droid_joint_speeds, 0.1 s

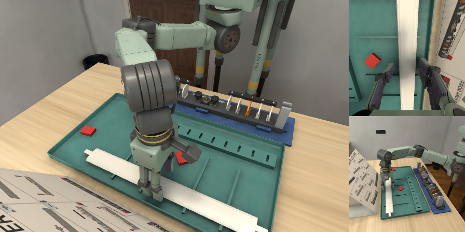R joints 25 103 -84 73 -78 100 -47, 811 134 45, -1 0 -100, 99 11 -1, 60. Torso joints 578. Base. Camera 1009 312 468, -61 -42 -67, -55 83 -2

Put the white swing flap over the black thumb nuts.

[0.00, 0.00, 0.00, 0.00, 0.00, 0.00, 0.00, 0.50, 0.000, 0.000, 0.000, 0.00]
